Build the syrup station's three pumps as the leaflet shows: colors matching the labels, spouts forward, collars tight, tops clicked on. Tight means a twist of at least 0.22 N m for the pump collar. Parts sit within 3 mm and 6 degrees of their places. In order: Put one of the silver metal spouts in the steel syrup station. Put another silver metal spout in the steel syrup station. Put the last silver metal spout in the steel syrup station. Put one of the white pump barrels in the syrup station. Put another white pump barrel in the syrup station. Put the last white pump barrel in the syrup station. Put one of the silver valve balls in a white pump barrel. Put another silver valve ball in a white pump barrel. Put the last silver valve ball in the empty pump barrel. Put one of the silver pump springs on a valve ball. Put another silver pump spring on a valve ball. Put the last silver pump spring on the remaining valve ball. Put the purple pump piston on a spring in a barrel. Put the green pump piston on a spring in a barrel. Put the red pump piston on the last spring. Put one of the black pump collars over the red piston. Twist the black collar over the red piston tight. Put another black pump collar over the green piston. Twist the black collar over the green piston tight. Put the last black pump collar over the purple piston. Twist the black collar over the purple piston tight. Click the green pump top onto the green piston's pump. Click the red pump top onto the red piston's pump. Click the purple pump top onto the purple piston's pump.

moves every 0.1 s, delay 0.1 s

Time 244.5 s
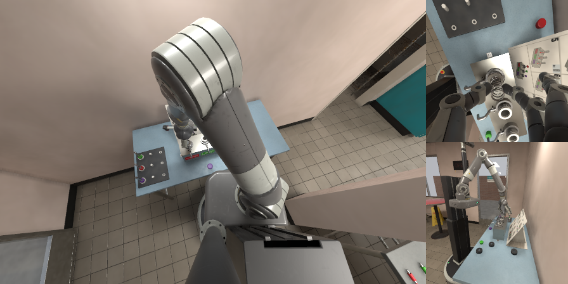C563 R461687346493599507503493600018t500478675i530595677m500520677r470595676e495537292 E500563

R500500500
hold
hold
R500499500
R501499500
R503499499
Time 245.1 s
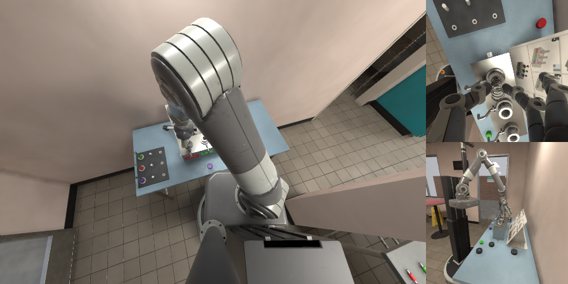C563 R461687346493599507503493600018t500478675i530595677m500520677r470595676e495537292 E500563

hold
R502500500
hold
hold
hold
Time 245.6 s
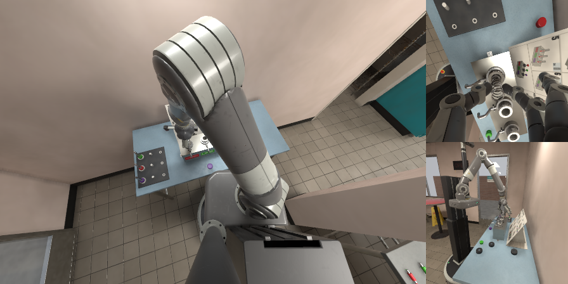C563 R462687346493599507503493600018t500478675i530595677m500520677r470595676e495537292 E500563

R499500500
R499501501
R499502501500500498500
R499502500500500497500
R498502500500499497500
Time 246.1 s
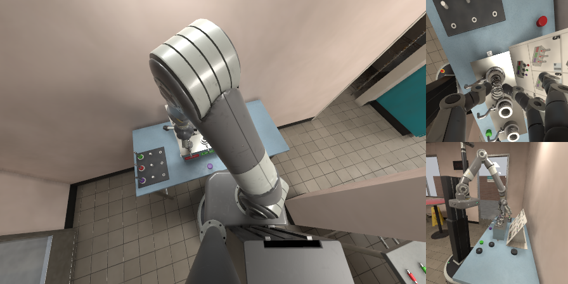C563 R462688346494600507503493600018t500478675i530595677m500520677r470595676e494538292 E500563

R498502500500499496500
R498502500500500495500
R497502500500500495500
R498504500
R500505500
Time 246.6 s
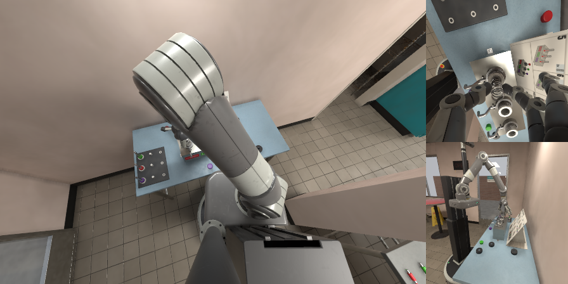C563 R461689346502600507502493600018t500478675i530595677m500520677r470595676e488540290 E500563

R501506500
R500505500
R500505500
R500505500
R501505500
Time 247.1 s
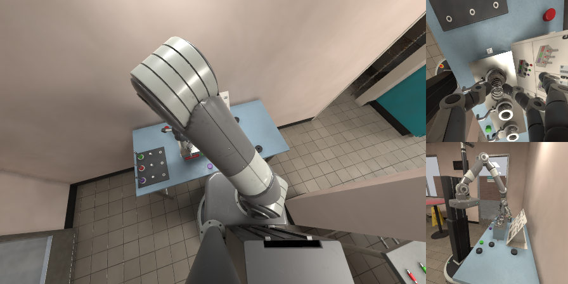C563 R461692346502600507502493600018t500478675i530595677m500520677r470595676e486542291 E500563

hold
hold
hold
R500499500t500512496m500481493
Rt500501500m500498500
R500499500t500499500m500501500
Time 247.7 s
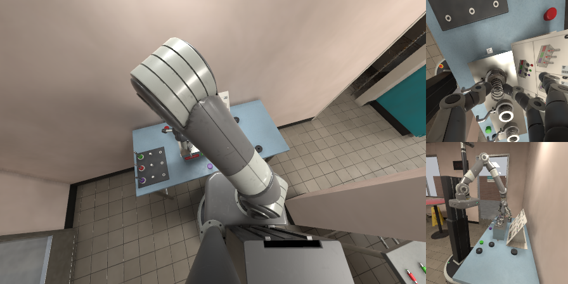C563 R461693346502600507502493600019t500478675i530595677m500520677r470595676e486543292 E500563

Rt500497500m500502500
Rt500496499m500503499
Rt500494500i500507497m500505500r500507497
Rt500494500i500517491m500506500r500517491
Rt500496501i500521487r500521487
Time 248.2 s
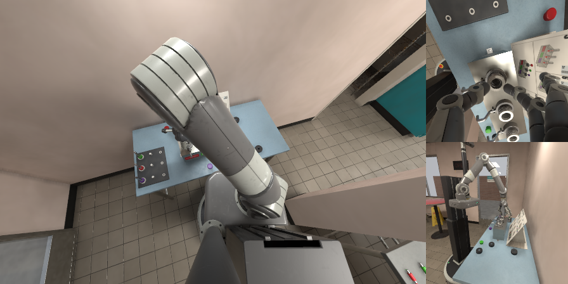C563 R461693346502600507502493600029t500472675i530598675m500525678r470599675e486543291 E500563

R500499499i500519487r500518488
R498494498499501500500i500512491r500510492
R494489496t500504500i500511491m500496500r500511490
R482489488500502500500t500503499i500506495m500496499r500508493
R468493478500504500500t500510497i500499501m500485495r500504496
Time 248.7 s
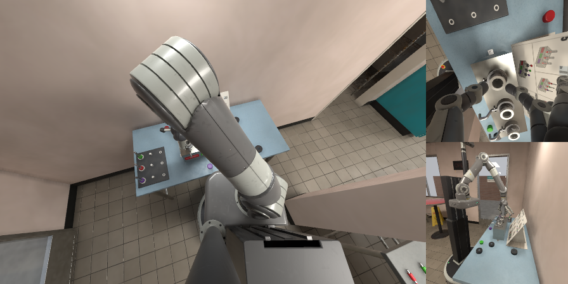C563 R459690344502600506504494600033t500471676i530622659m500527678r470618663e486541290 E500563

R456500470500506500500t500502499i500501499m500497499r500506495
R450506466500507500500t500509498i500497503m500488497r500503498
R448509464499508500500t500498502i500503497m500505503r500506494
R448510464499509501500t500502500i500499500m500496500r500502498
R449512465500510501500t500496502i500503497m500507503r500503497
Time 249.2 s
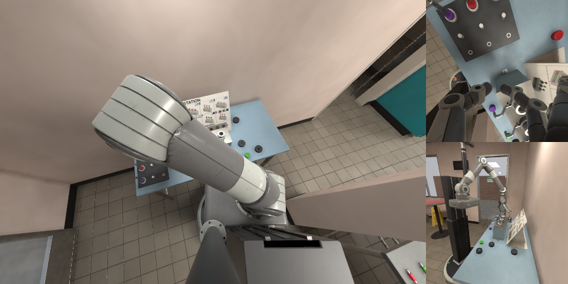C563 R433692327503600505517494598018t500477675i530622659m500518676r470622659e476546278 E500563

R449513465500510501500i500502498
R448513464499509502500
R449512465499509502500
R452512467500508501500e478528476
R454512468500506501500m500501500e480528477
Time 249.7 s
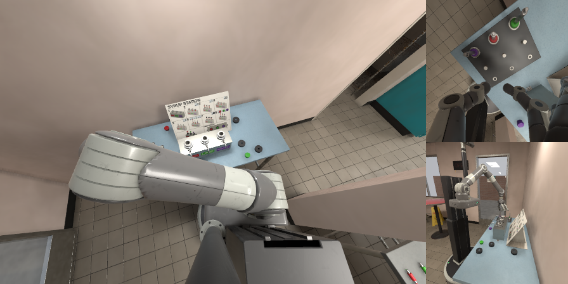C563 R404699307503600504535495593026t500474676i530624657m500523678r470624657e462559265 E500563

R461510473500505501500
R471507480500504501500
R481504487
R489502493
R495501497
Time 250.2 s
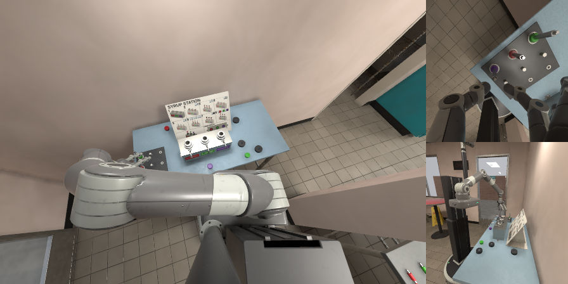C563 R387703296503600504542495591026t500474676i530624657m500524678r470624657e453572256 E500563

hold
hold
hold
hold
R499506502500501501500
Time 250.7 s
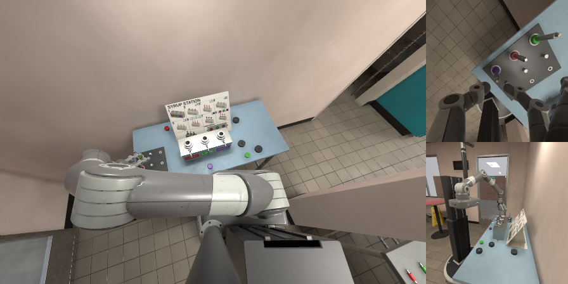C563 R386703295502600504542495591026t500474676i530624657m500524678r470624657e453573256 E500563

R498513503
R499519502
R500521501
R501519500
R500513500t500504500m500496500
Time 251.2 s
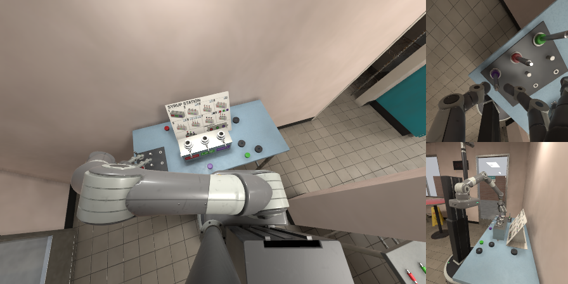C563 R386712296502600504543495590026t500474676i530624657m500524678r470624657e451578257 E500563

R500507500t500505500m500495500
R500503500t500505500m500495500
Rt500505500m500495500
Rt500505500m500495500
Rt500505500m500495500
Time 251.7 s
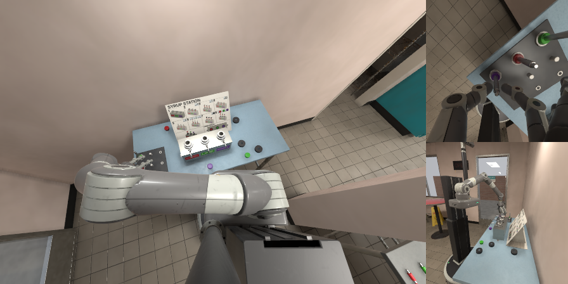C563 R386715296502600504543495590015t500480676i530624657m500518678r470624657e449580258 E500563

Rt500505500m500495500
Rt500501500m500499500
Rt500508496i500497503m500487494r500497503
Rt500516492i500494505m500475487r500493506
Rt500522489i500493506m500466481r500493506
Ri500492506r500492506
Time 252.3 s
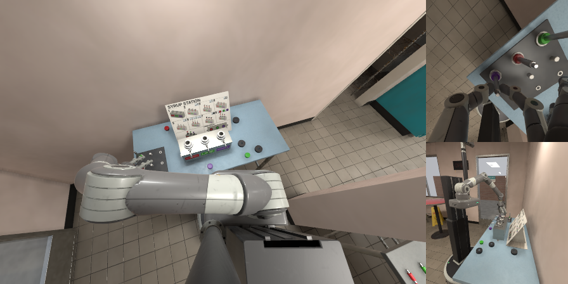C563 R386715296502600504543495590007t500484675i530621660m500514677r470621660e449580258 E500563

Ri500492506m500468483r500492506
R500498500i500492506r500492506
R500493500i500492505r500492505
R501486500i500492505r500492505
R504477501499500500500i500492505r500492505
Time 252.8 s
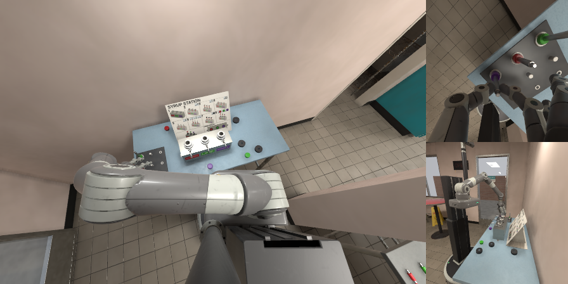C563 R386713296502600504543496590006t500484675i530609668m500514677r470609669e450580258 E500563

R509469504i500492505r500492505
R521464512499500500500i500492505r500492504
R534464519499500500500i500493504
R544467524498500501500
R549472527i500498501r500496501
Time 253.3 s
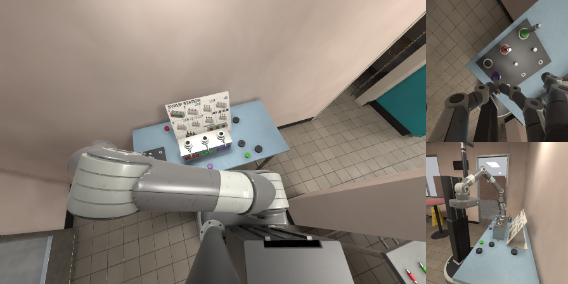C563 R397696302500600503543498590006t500484675i530598675m500514677r470598675e458564260 E500563

R551477528498500500500
R552480528497500500500
R552481528497499500500e529475518
R553482529498499500500
R553484529498500500500
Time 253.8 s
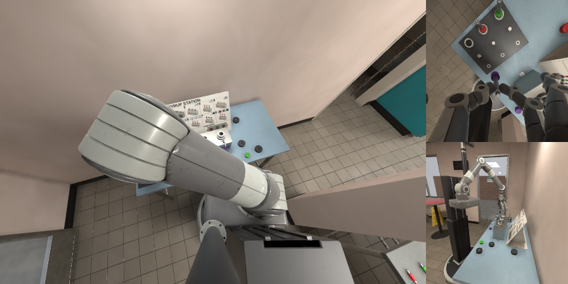C563 R426683317498600498542503591006t500484675i530597676m500514677r470594676e475545270 E500563

R553485530497500500500
R553485529497500500500
R553485529497500500500
R553485528497499500500
R554486529497499500500
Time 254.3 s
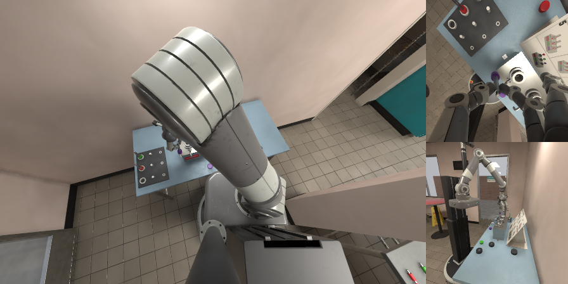C563 R455675333496600493541508591006t500484675i530597676m500514677r470594676e493534280 E500563

R553486530497500500500
R553486529498500500500
R553487529498500500500e516496511
R554489529498500500500
R553492530498500500500
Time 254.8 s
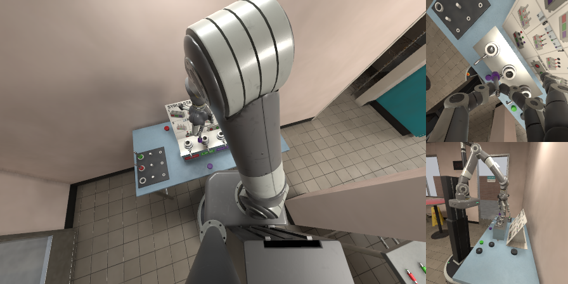C563 R485667349494599489540513591006t500484675i530597676m500514677r470594676e506530287 E500563

R553495530498500500500
R551501527498499500500
R544507524
R531515518499500500500
R519521511
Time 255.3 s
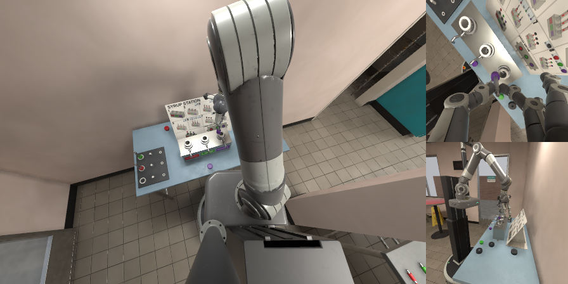C563 R512668364493599485539516590006t500484675i530597676m500514677r470594676e512533299 E500563

R509519504
R502512501
R500505499
hold
hold
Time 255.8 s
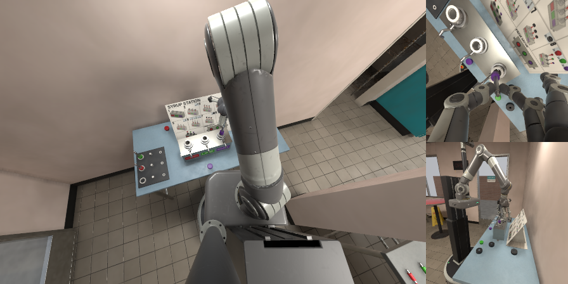C563 R516675365493599485539517590006t500484675i530597676m500514677r470594676e511537307 E500563

R499500500
R498502501501500500500
R497503501503500499500
R498504501
R499505500
R500504500501500499500
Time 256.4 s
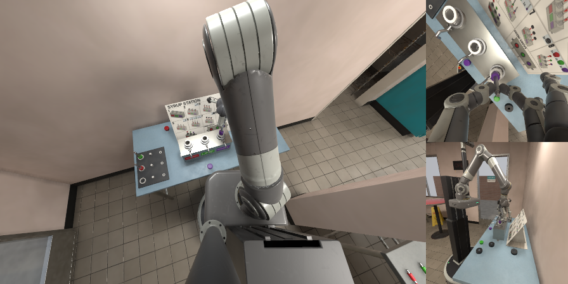C563 R515676366494599487540514591006t500484675i530597676m500514677r470594676e510537306 E500563

R500502499503500499500
R499500496505500498500
R498499494506500497500
R497500494507500497500e496494483
R497500494507500497500e496494483
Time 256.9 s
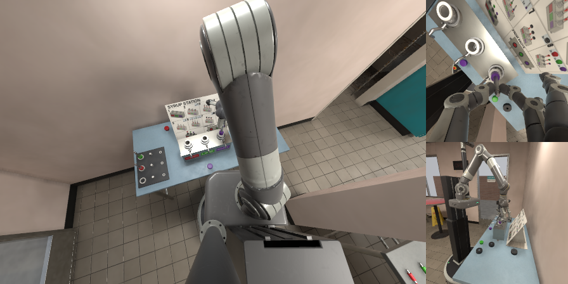C563 R514678365497600494540507591006t500484675i530597676m500514677r470594676e509535303 E500563

R498500494507500497500e497494485
R498500494507500497500
R498502495505500498500
R498504497
R500505500
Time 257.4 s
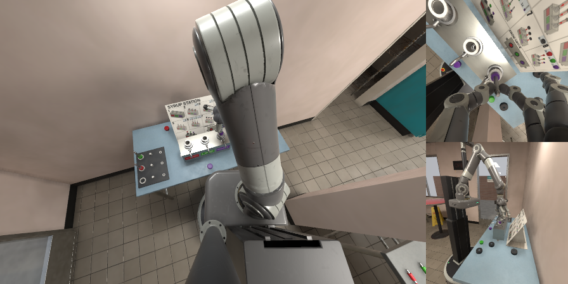C563 R513678362502600506540493591006t500484675i530597676m500514677r470594676e508533295 E500563

R501505500
R500505499
R500506499
R500506500
R500505501
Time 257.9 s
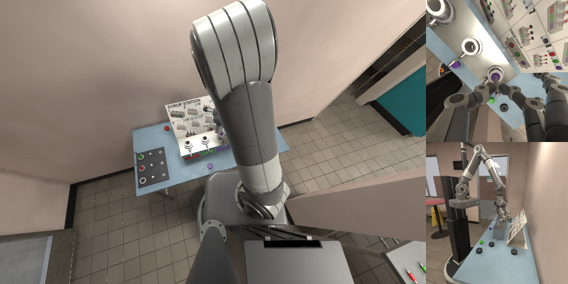C563 R513681362502600506540493591006t500484675i530597676m500514677r470594676e507534297 E500563

R500505500
R500505500
R500505500
R500505500
R501505500
